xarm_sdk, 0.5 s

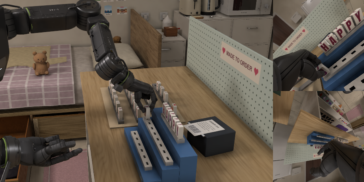R 453 -297 225, 94 22 25, 2 70 -71, 29, tips 12 11 104, 12 68 105, 5 37 62, -9 34 56, -18 33 50. L 578 161 110, 16 7 -98, -93 -32 -18, 10, tips 13 -27 105, 20 -50 105, 5 -50 104, -8 -36 47, -18 -35 43. Base. Camera 650 -930 627, -9 92 -38, 99 10 1
right.set_servo_cartesian([453.4, -297.1, 225.0, -70.4, 41.2, -63.4])
right.set_gripper_position(305)
right.move_thumb(12.3, 10.8, 104.3)
right.move_index(12.5, 67.8, 105.4)
right.move_middle(5.3, 36.8, 62.4)
right.move_ring(-8.5, 33.9, 55.5)
right.move_little(-18.3, 32.8, 50.2)
left.set_servo_cartesian([577.9, 161.0, 109.5, -169.9, 0.6, -70.8])
left.set_gripper_position(104)
left.move_thumb(12.8, -27.3, 104.5)
left.move_index(20.0, -49.7, 105.4)
left.move_middle(4.9, -49.8, 104.5)
left.move_ring(-8.2, -35.8, 47.3)
left.move_little(-18.2, -34.8, 42.9)
base.move(0.0, 0.0, 0.0)

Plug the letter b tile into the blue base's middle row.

right.set_servo_cartesian([452.6, -297.2, 225.4, -70.4, 41.2, -63.4])
right.set_gripper_position(307)
right.move_thumb(12.4, 10.8, 104.3)
right.move_index(12.5, 67.9, 105.4)
right.move_middle(5.3, 36.9, 61.7)
right.move_ring(-8.6, 34.0, 55.1)
right.move_little(-18.2, 32.8, 50.2)
left.set_servo_cartesian([576.9, 160.6, 88.4, -169.9, 0.6, -70.9])
left.set_gripper_position(0)
left.move_thumb(20.4, -73.9, 71.2)
left.move_index(15.2, -22.9, 90.1)
left.move_middle(3.7, -25.6, 89.2)
left.move_ring(-8.2, -35.7, 47.0)
left.move_little(-18.4, -34.8, 42.7)
base.move(-0.1, 0.1, 0.0)
